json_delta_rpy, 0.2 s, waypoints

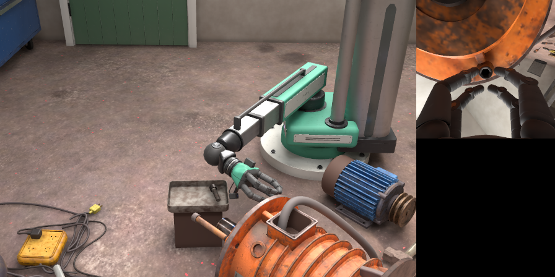R 236 759 309, -72 68 -14, -58 -71 -40, 26, tips 19 -19 145, 18 23 147, -18 11 144, -18 -11 144. Camera 349 1907 1184, 6 -86 -51, -100 -6 -1

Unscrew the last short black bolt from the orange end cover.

{"arm": {"position": {"x": 0.1, "y": 2.0, "z": 1.0}, "rotation": {"roll": -3.9, "pitch": 3.6, "yaw": -1.1}, "grip": 0.19, "thumb": {"thumb_x": -0.9, "thumb_y": -2.9, "thumb_z": 0.9}, "index": {"index_x": 0.0, "index_y": -4.3, "index_z": 0.0}, "middle": {"middle_x": 0.0, "middle_y": 0.0, "middle_z": 3.0}, "ring": {"ring_x": 0.0, "ring_y": -1.5, "ring_z": 2.5}}}
